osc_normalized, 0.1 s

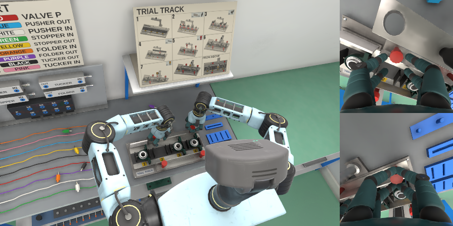R 459 -188 63, -7 0 -100, -37 -93 2, 0, tips 19 -5 129, 19 5 130, -19 5 130, -19 -5 130. L 440 3 65, 0 0 -100, 44 -90 0, 35, tips 19 26 131, 19 -26 131, -19 -26 131, -19 26 131. Base. Camera -2 256 1107, 46 -29 -84, -30 -94 15

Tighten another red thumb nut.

[0.000, 0.000, 0.000, -0.031, 0.005, -0.318, 1.00, 0.000, 0.000, 0.000, 0.000, 0.000, 0.000, 0.000, 0.000, 0.000, 0.000, 0.000, 0.000, 0.000, 0.000, 0.000, 0.000, 0.000, 0.000, 0.37, 0.000, 0.000, 0.000, 0.000, 0.000, 0.000, 0.000, 0.000, 0.000, 0.000, 0.000, 0.000, 0.000, 0.000, 0.000]
